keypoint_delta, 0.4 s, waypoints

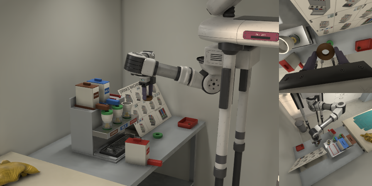R 47 634 2109, 0 100 0, 50 0 86, 57. Base. Camera 878, 0 28 96, 100 0 0

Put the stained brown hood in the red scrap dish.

R610567584503501505498500497
